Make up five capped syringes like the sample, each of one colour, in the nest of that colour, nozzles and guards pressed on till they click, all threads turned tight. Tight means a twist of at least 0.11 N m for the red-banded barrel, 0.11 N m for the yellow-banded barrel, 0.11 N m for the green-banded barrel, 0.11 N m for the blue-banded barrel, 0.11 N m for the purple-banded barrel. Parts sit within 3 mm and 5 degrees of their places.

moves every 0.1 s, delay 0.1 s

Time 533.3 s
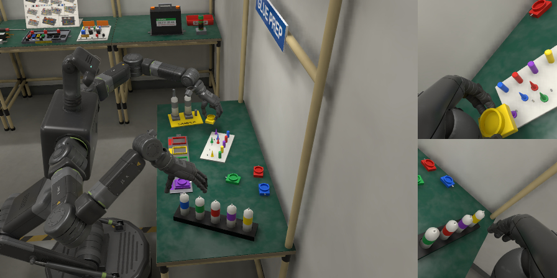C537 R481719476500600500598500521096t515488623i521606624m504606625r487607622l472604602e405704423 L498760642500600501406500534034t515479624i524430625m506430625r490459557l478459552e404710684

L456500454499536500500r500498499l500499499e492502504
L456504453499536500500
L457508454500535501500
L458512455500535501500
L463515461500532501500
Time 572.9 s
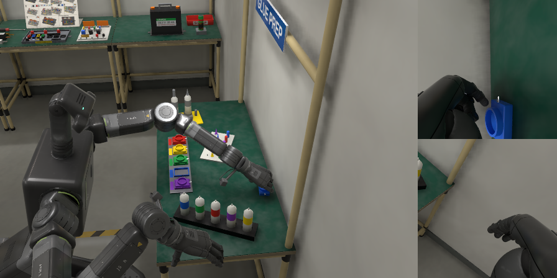C537 R492719407500600500598500520096t515488623i521606624m504606625r487607622l472604602e415703355 L558780541538581544425500566039t515490624i515417625m506456574r490459566l479461559e457711569

hold
Lt500497500i500503500
Lt500495500i500505500
Li500505500
Lt500496500i500505500
Lt500496500i500505500
Lt500496500i500505500
Lt500496500i500505500
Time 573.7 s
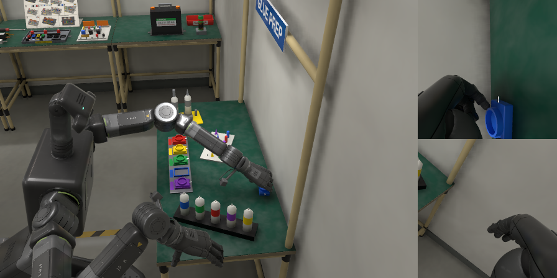C537 R492719407500600500598500520096t515488623i521606624m504606625r487607622l472604602e415703355 L558780541538581544425500566028t515484624i515425625m506456574r490459566l479461559e457711569

Lt500496500i500505500
Lt500496500i500505500
Lt500498500i500503500
Lt501491499i501509498m500500498r500500498l500500499
Lt502485497i502515496m500500497r500500497l500500497
L498497501t502483496i502517495m500500497
L497489501500498500500t502481496i502517496m500500497r500500497l501499497
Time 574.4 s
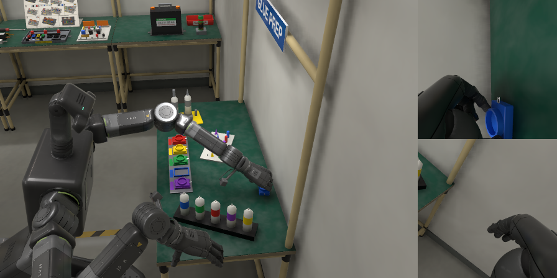C537 R492719407500600500598500520096t515488623i521606624m504606625r487607622l472604602e415703355 L558779541538581544425500566022t515480624i515430625m506456572r490459564l479461557e457711569

L492480502500495500500t501482496m500500497r500500497
L477476506500487500500m500500497l501499498e493483517
L461479512500477500500m500500497r500500497l500500498
L447482516499469500500
L441486518499466500500m500500497r500499497l500500498
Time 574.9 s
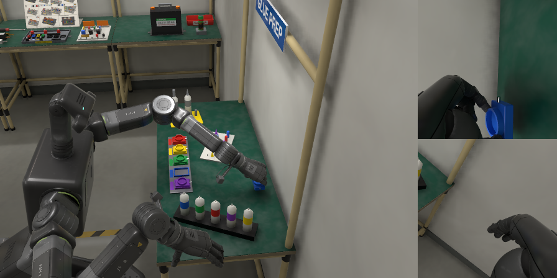C537 R492719407500600500598500520096t515488623i521606624m504606625r487607622l472604602e415703355 L550772544530582550415499552022t515480624i515430625m506456567r490459561l479459554e454704575

L437490519500464500500e491483513
L436493520500463500500m500500497r500499498l500499498e493486509
L436495521501464501500e494491508
L435497522500464501500m500499498r500499498e494493508
L435498522500463501500e495495507
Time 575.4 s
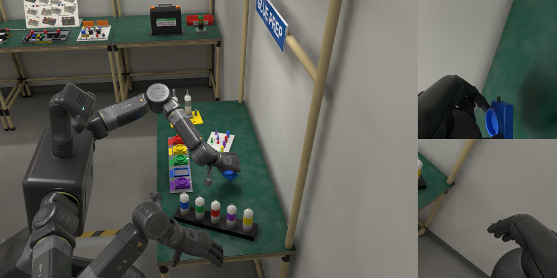C537 R492719407500600500598500520096t515488623i521606624m504606625r487607622l472604602e415703355 L515767554495582557401501490022t515480624i515430625m506456563r490458557l478459551e448696584

L435499522500463501500e495494506
L436502522500464502500e493499511
L438503522500465502500e492499512
L445506520500469502500e493499510
L452507517501473502500e494492506
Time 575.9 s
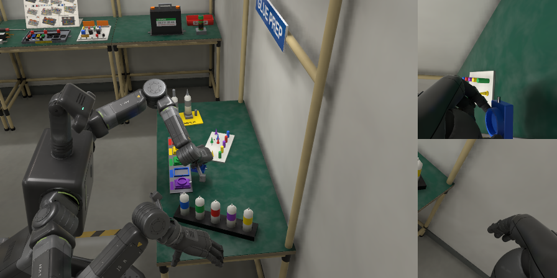C537 R492719407500600500598500520096t515488623i521606624m504606625r487607622l472604602e415703355 L484768564464583543423501436022t515480624i515430625m506455562r490458556l478459551e444695589

L464509512500479502500e496496504
L475509508500485501500
L486507505500492501500
hold
L498500501500499501500
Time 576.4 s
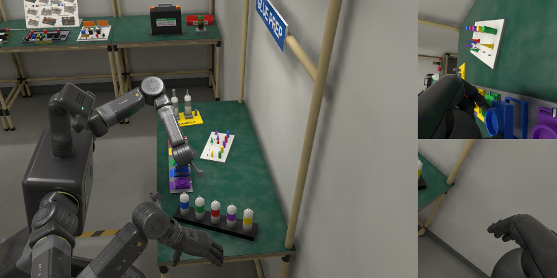C537 R492719407500600500598500520096t515488623i521606624m504606625r487607622l472604602e415703355 L470772568453582533443500418022t515480624i515430625m506455562r490458556l478459551e443694591

L499499500
hold
L500502501
L501507501499500501500
L501511501498501502500
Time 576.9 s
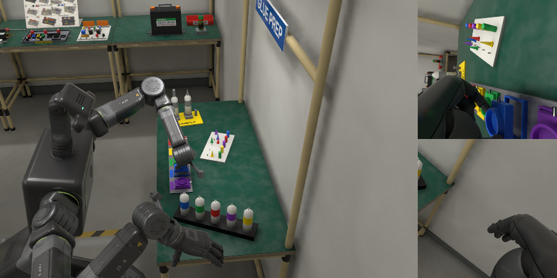C537 R492719407500600500598500520096t515488623i521606624m504606625r487607622l472604602e415703355 L470772568452582532444500417022t515480624i515430625m506455562r490458556l478459551e443695591

L500511500
L499509500
L499507500
L499505500
hold
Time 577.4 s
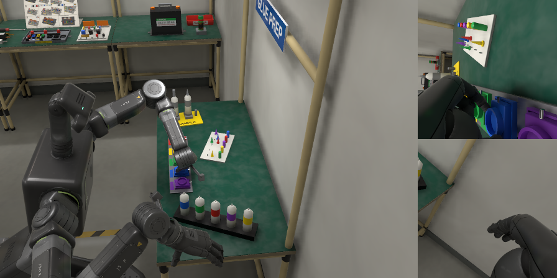C537 R492719407500600500598500520096t515488623i521606624m504606625r487607622l472604602e415703355 L470777568451581531443498418022t514479624i515429625m506455562r490458556l478459551e444698591

hold
L499500501t501488498i502514497r500499500
Lt500496499i500505499r500499500
Lt500501500i500499500r500501500
Lt500501500i500499500r500501500
Lt500501500i500498500
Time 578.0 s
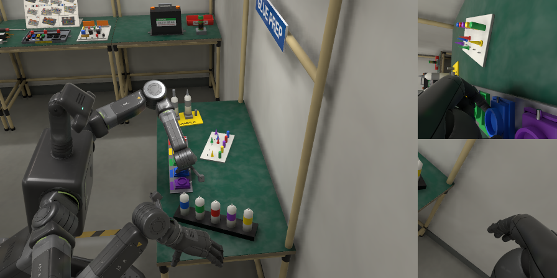C537 R492719407500600500598500520096t515488623i521606624m504606625r487607622l472604602e415703355 L470778568451581531443498418024t514481624i515428626m506455562r490458556l478459551e444698591

Lt500502500i500498500
Lt500506500i500493500m500501502r500500501l500501501
Lt501510500i501487500m500501506r500502503l500501504
Lt501507500r500501506l500501503
Li500496500m500500506r500501504l501501506
Lm500500506r500500503
Lr500500502l501501504
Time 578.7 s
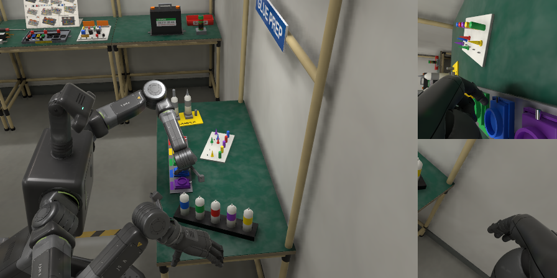C537 R492719407500600500598500520096t515488623i521606624m504606625r487607622l472604602e415703355 L470778568451581531443498418040t515490624i515415626m506456569r490460561l478460555e444698591

L500497500m500500503r500500502
L500490500r500500502l500500501
L500483499499501498500m500500501r500500502
L501479494495504493500r500500502
L503479488491507488500
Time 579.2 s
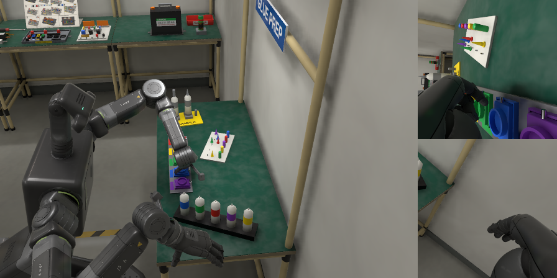C537 R492719407500600500598500520096t515488623i521606624m504606625r487607622l472604602e415703355 L471774567453582531442498418039t515490624i515416626m506456574r490460565l479461559e442695592

L507481481488510484500
L509485476486512483500e488491510
L510489473485512483500e489494510
L511492474485512484500e489497511
L510495477486510486500
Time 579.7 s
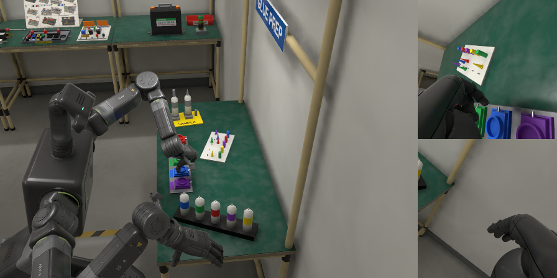C537 R492719407500600500598500520096t515488623i521606624m504606625r487607622l472604602e415704355 L476767557479596519429499429039t515490624i515416626m506456574r490460566l479461559e437691597

L508496481487509488500
L506498485489507491500
L504499490492505494500
L502499494
L500499498498501499500
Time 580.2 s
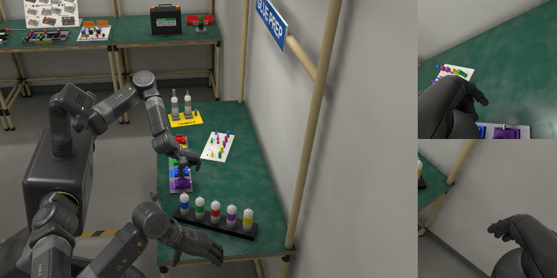C537 R492719407500600500598500520096t515488623i521606624m504606625r487607622l472604602e415703355 L481766547499600501420500441039t515490624i515416626m506456574r490460566l479461559e433694602

hold
hold
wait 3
L499500501
hold
L499500501
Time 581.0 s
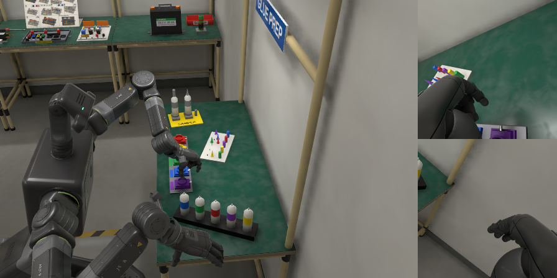C537 R492719407500600500598500520096t515488623i521606624m504606625r487607622l472604602e415703355 L481766546500600500419499441039t515490624i515416626m506456574r490460566l479461559e433694602

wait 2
Li500499500m500500501
Lt500505501i502494501m499499512
Lt500513501i505486500m498490532
Lt500518500i506482499m499461546
Lt500516498i507486498m501441536
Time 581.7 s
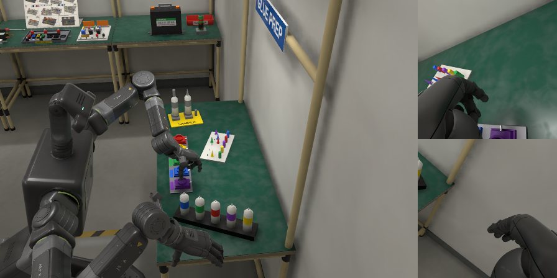C537 R492719407500600500598500520096t515488623i521606624m504606625r487607622l472604602e415703355 L481766547499600500419499441065t515503625i519402626m504445609r490460566l479461559e433694602

Li504492498m502454518
Lm502473502
hold
Li501497499m500495499
L500494499t500495501i501504500m500506499
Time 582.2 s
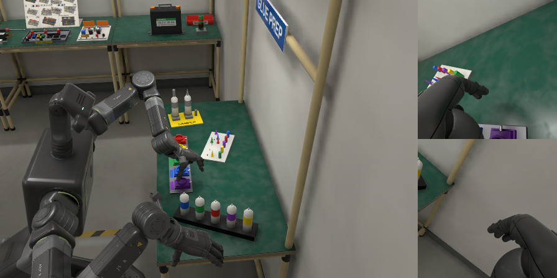C537 R492719407500600500598500520096t515488623i521606624m504606625r487607622l472604602e415703355 L481766547499600500419499441096t515512623i523397625m506394625r490460566l479461559e433694602

L501483496t500489501i501510500m500512500
L506472488500499499500t500486501i500510500m500512500
Re500500500 L511465477500498499500t500487500m500513500e513479478
L518465465500497500500t500488500i500507499m500512500e522476465
L522468455t500487500i500511500m500512500
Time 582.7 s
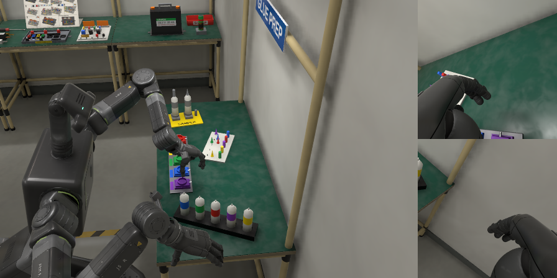C537 R492719407500600500598500520096t515488623i521606624m504606625r487607622l472604602e415703355 L486754538500600500421500439068t515494624i524410626m506413625r490460566l479461559e437686594

L525475449500497500500t500494500i500511500m500505500
L526481447t500496500i500505500m500505500
L526486446500497500500t500501500i500499500m500501500e526495444
L526490446t500496500i500501500m500503500r500500499e522497443
L524494451500498499500t500499500i500503500m500501500r499500500e518501446
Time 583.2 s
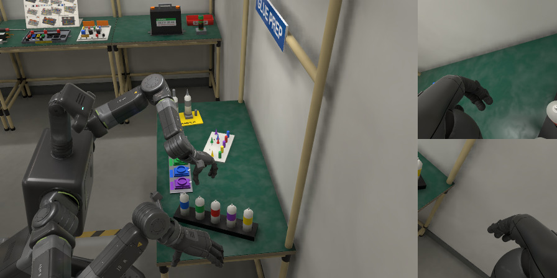C537 R492719407500600500598500520096t515488623i521606624m504606625r487607622l472604602e415703355 L499745511499600500424499436052t515487624i524418626m506420625r490460566l479461559e451682568

L520499458500498499500t500496500i500503500m500502500e514504453
L515505468t500490499i500506499m500505499r500500498l500500498
L510509479499499499500t500499500i500501500m500500501r500500501l501500500
L506509489499499499500t500503500i500499500m500498500r500500501l500500501
Ll500500501
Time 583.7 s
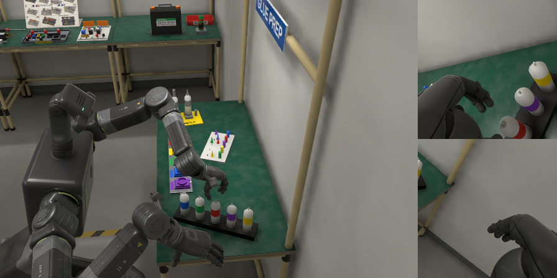C537 R492719407500600500598500520096t515488623i521606624m504606625r487607622l472604602e415703355 L506747497500600500425500434043t515481624i524423625m506423625r490460565l479461559e455685552

Lm500499500
L499499501
hold
L499501501
L499507501
L500514501
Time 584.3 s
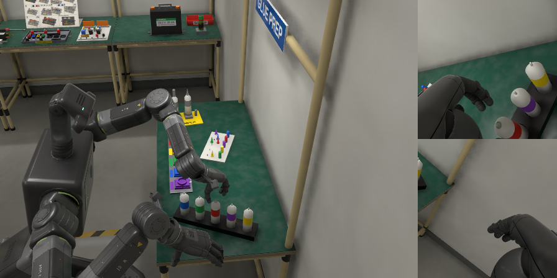C537 R492719407500600500598500520096t515488623i521606624m504606625r487607622l472604602e415703355 L507749496500600500425500433049t515485624i524421625m506421625r490460566l478461560e456686551

L500520501
L500521501501500500500
L499520501
L499517501
L498513501
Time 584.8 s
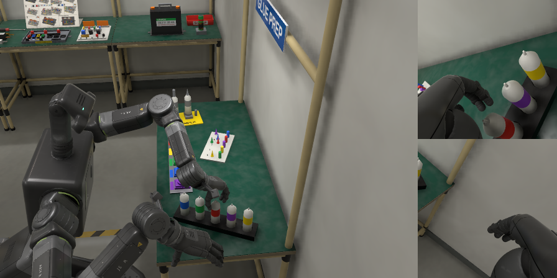C537 R492719407500600500598500520096t515488623i521606624m504606625r487607622l472604602e415703355 L507759496500600501425500433049t515485624i524421625m506421625r490460566l478461560e458692550

L499509501
L499504501
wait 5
L499498500
hold
hold
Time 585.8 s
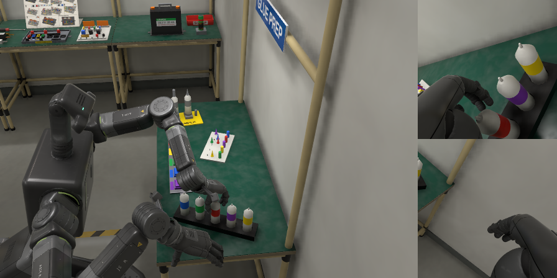C537 R492719407500600500598500520096t515488623i521606624m504606625r487607622l472604602e415703355 L507762496500600501425500433049t515485624i524421625m506421625r490460566l478461560e458694550

hold
Lt500497500i500503500m500503500
Lt500495500i500505500m500505500
Lt500495500i500505500m500505500
Lt500496500i500505500m500505500
Lt500496500i500505500m500505500
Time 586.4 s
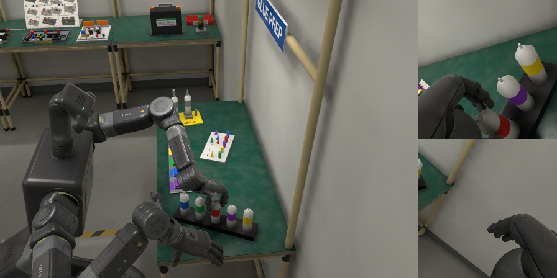C537 R492719407500600500598500520096t515488623i521606624m504606625r487607622l472604602e415703355 L507762496500600501425500433039t515480624i524426625m506426625r490460566l478461560e458694550

Lt500496500i500505500m500505500
Lt500496500i500505500m500505500
Lt500496500i500505500m500506500
Lt500501500i500505500m500501500
Li500505500
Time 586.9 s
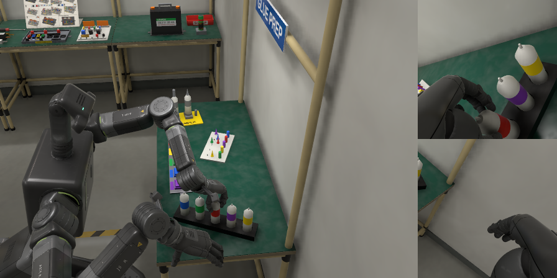C537 R492719407500600500598500520096t515488623i521606624m504606625r487607622l472604602e415703355 L507762496500600501425500433029t515477625i524434626m506432626r490460566l478461560e458694550

L499499501t500491498i500503499m500505498r500500499
Lt501481496i499505498m500509497r500500497l501500497e499496498
L499497501
L499488501i499506498r500500497
L498477503499499500500m499509497r500500497l501500497
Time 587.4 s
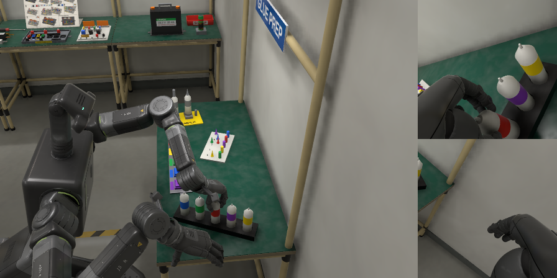C537 R492719407500600500598500520096t515488623i521606624m504606625r487607622l472604602e415703355 L507761496500600501425500433027t515476624i524435625m507433626r490460563l479461557e458692550

L494468516499494500500
L489467530500488500500t502483496i499507498r500500497
L485472547500483500500t502481495i499508498m500510496r500499497l500500498e490483530
L481480557500480500500t502479494i498509498m500511496l500500498e487485539
L479485564500479500500t502478493i498510497m500512495r500499498l500499498e482480539
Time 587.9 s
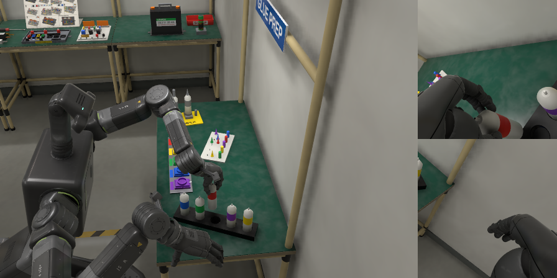C537 R492719407500600500598500520096t515488623i521606624m504606625r487607622l472604602e415703355 L502747512500600500441500419026t515475624i524435625m506433626r490460559l479461553e453684562

L478489564500479500500r500499498e479481540
L479490564500478500500l500499499e476478535
L479492564500478501500e474481535
L478494565501478501500r499499499l500499499e474490537
L478495565501479501500e475498538
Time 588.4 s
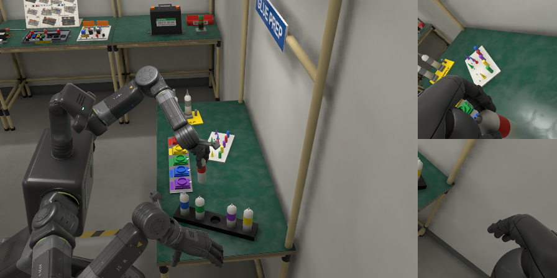C537 R492719407500600500598500520096t515488623i521606624m504606625r487607622l472604602e415703355 L492744540500600499471499404026t516475624i524435625m506433625r490459557l478459552e444676578

L478497564500479500500e474503538
L479496565500479500500e471504538
L478498565500479500500e471509536
L478498565501478500500e469509534
L478501565501478500500e469512532
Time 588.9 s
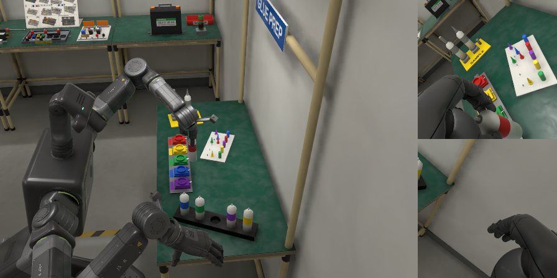C537 R492719407500600500598500520096t515488623i521606624m504606625r487607622l472604602e415704355 L481742576500600500511500401026t516475624i524435625m506433625r490458556l478459551e426678601

L479501564500479500500e469511528
L479502564500479500500
L478503563500479501500
L479506562501479501500
L480508558501481500500
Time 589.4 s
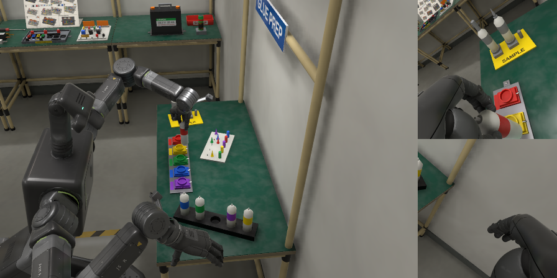C537 R492719407500600500598500520096t515488623i521606624m504606625r487607622l472604602e415703355 L470744607500600499545499411026t516475624i524435625m506433625r490458556l478459551e411686614

L483510551501483500500
L485510542501485500500
L489511529501489500500
L493511519501492500500
L497507509500496500500
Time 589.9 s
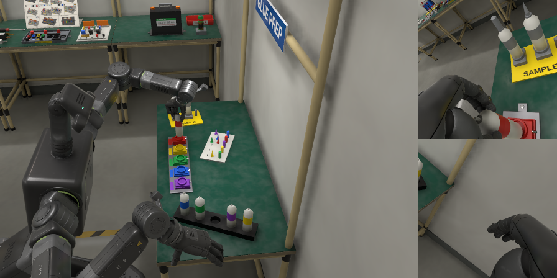C537 R492719407500600500598500520096t515488623i521606624m504606625r487607622l472604602e415703355 L464750626500600500565500424026t516475624i524435625m506433625r490458556l478459551e404692619

Lt501479494i499509497r500499499
hold
hold
L499498499
hold
L499498498
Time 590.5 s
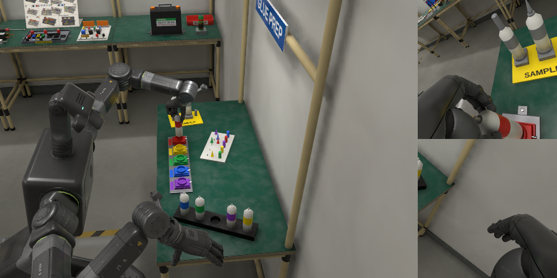C537 R492719407500600500598500520096t515488623i521606624m504606625r487607622l472604602e415703355 L464751627500600500566500425026t515475624i524435625m507433625r490457556l478459551e404693619

hold
hold
hold
L498505499
L498511499
L498513499t501480495m499511496
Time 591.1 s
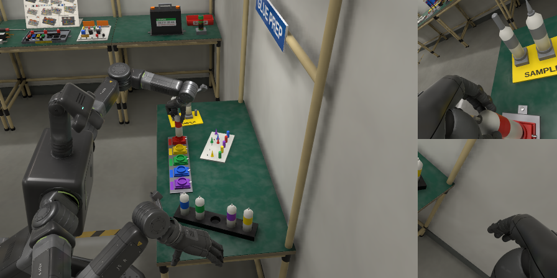C537 R492719407500600500598500520096t515488623i521606624m504606625r487607622l472604602e415703355 L464752626500600500566500425026t515475624i524435625m507433625r490457556l478459551e405693619

L499509500499500500500
L498504500
L498501500500502500500t501481495i499507498
L499501499500513500500m500510496
L499501499500528500500e482502506
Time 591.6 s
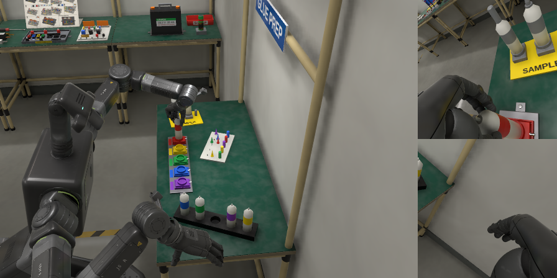C537 R492719407500600500598500520096t515488623i521606624m504606625r487607622l472604602e415703355 L464756626500600499565500424026t515475624i524435625m506433625r490457556l478459551e404694619

L499501499500543500500i498508498e469512511
L499502499500552500500t501478494i498509498m500512496
L498502499500557500500t501477493i498510497
L498501499500559500500
L498501499500559500500t501478494
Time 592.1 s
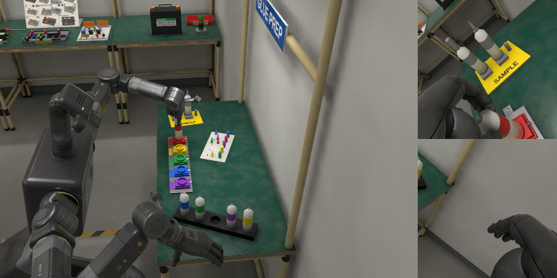C537 R492719407500600500598500520096t515488623i521606624m504606625r487607622l472604602e415704355 L464756626499600500500500400026t516475624i524435625m506433625r490457556l478459551e389701624

L498501499500559500500t500479494
L498501500500558500500e454532498
L498502500500556500500t500480494i499509497m500511496
L498502500500554499500t500481495
L498501500500552499500
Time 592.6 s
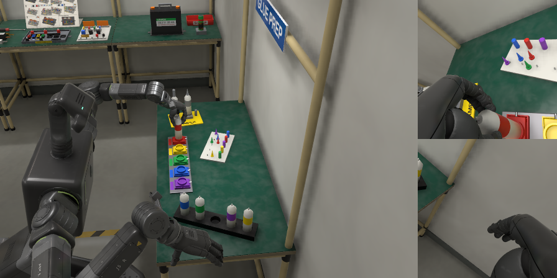C537 R492719407500600500598500520096t515488623i521606624m504606625r487607622l472604602e415703355 L464756626498600500417499444026t516475624i524435625m506433625r490457556l478459551e366717624

L498501501500551499500t501479494m499512496
L499502501500552500500
L499502501500552500500
L499502501499553500500t501478493i498510497
L499502501499555500500t501477493
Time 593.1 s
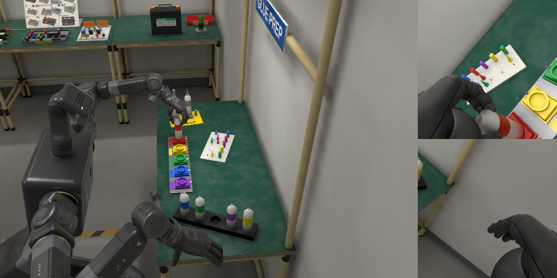C537 R492719407500600500598500520096t515488623i521606624m504606625r487607622l472604602e415703355 L463756626499600501404499528026t516475624i524435625m506433625r490457556l478459551e366717624

L499502501500558500500m500513495
L500501501500559500500t501476493i499511497
L500501501500559500500e558475496
L500501501499559500500
L500501501500559500500t500478493i498510497e558483487
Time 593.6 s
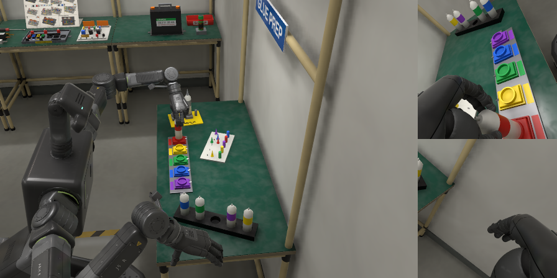C537 R492719407500600500598500520096t515488623i521606624m504606625r487607622l472604602e415703355 L463756626501600501478499597026t516475624i524435625m506433625r490457556l478459551e392704624

L500502500500560500500t500479494i498509498m499512496
L500501500500559500500
L501501500500555501500t500480494m500511496e537492484
L501501500500544501500t499481495i499508497e528490487
L500501500500531501500t499483495m500510496e516488490
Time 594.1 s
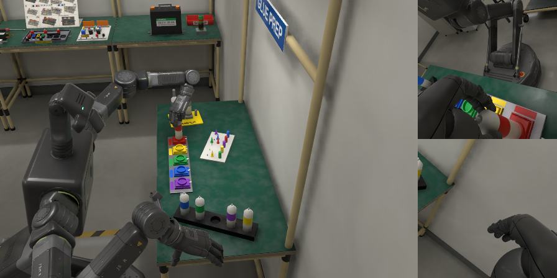C537 R492719407500600500598500520096t515488623i521606624m504606625r487607622l472604602e415703355 L463756626501600499567500574026t516475624i524435625m506433625r490457556l478459551e413699617

L499501500500516500500i499508498
Lt500480495i498509498m499511496
L500501500500501500500t501475492i498511497m499513495
Lt501472491i498512496m500514494
Lt501476493i498511497m500513496
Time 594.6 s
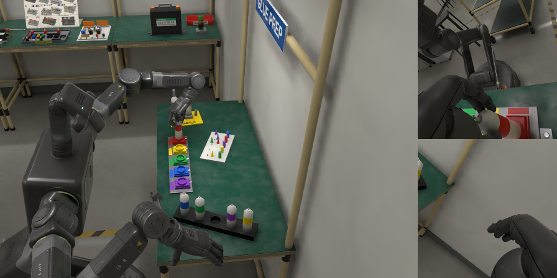C537 R492719407500600500598500520096t515488623i521606624m504606625r487607622l472604602e415703355 L463756626501600499581500559026t515475624i524435625m506433625r490457556l478459551e415698616

Lt500489498i499505499m500506498
Lt500501500i500499500m499500500
Lt500501500i500499500m499499500
Lt500502500i500498500m500498500
Lt500502500i500498500m500498500
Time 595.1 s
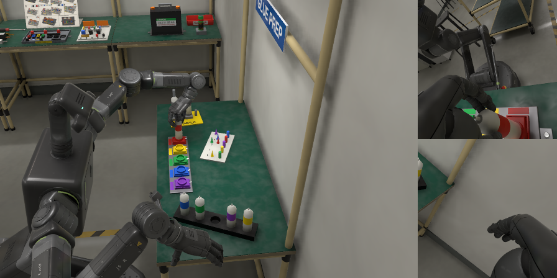C537 R492719407500600500598500520096t515488623i521606624m504606625r487607622l472604602e415703355 L463756626501600499581500559029t516477624i524434625m506432625r490457556l478459551e415698616

Lt500504500i500497500m500496500
Lt500506500i500490500m500493500r500501504l500500503
Lt500504500i500492500r500501503l500501503
Lr500502506l501502506
Lr500501504l500501503
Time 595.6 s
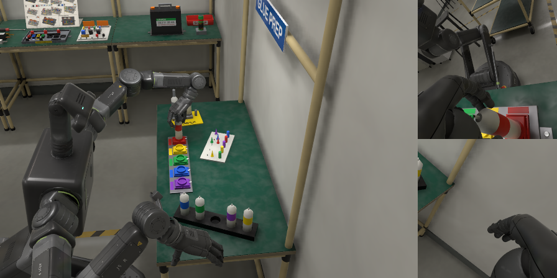C537 R492719407500600500598500520096t515488623i521606624m504606625r487607622l472604602e415703355 L463757626501600499581500559043t515482624i524424625m506424626r490458559l478459554e415698616

Ll500500503
Lr500500502l500500502
L499499499500490500500r500500502
L499499499500477500500r500500502
L498499500500462500500r500500502l501500501
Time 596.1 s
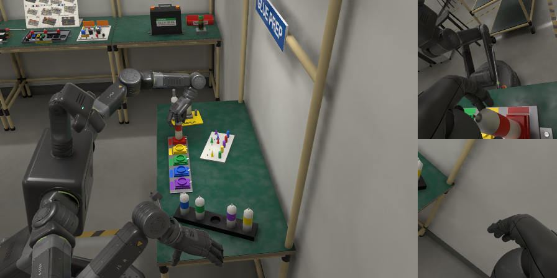C537 R492719407500600500598500520096t515488623i521606624m504606625r487607622l472604602e415703355 L463757626501600499578500562044t515483624i524423625m506424626r490459563l478460558e414698616

L498499500500452500500
L498499500500445500500
L499499499500443500500r500500501
L499499499500442500500l500501501
L499498499500443499500
